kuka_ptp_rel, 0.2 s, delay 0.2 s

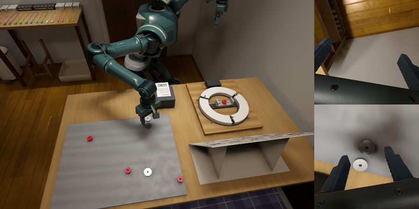R joints 74 129 -83 111 -82 81 17, 152 -595 76, 0 0 -100, -59 -81 0, 58. L joints 126 40 -96 105 -59 99 -114, 389 150 266, 0 0 -100, 0 100 0, 110. Torso joints 258. Base. Camera 321 -1083 792, -16 63 -76, 96 27 1

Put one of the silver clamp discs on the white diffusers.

R: PTP_REL {A1 -0.20, A2 -0.29, A3 -3.60, A4 0.50, A5 -1.39, A6 -3.58, A7 0.44}
R: GRIP(47.7)
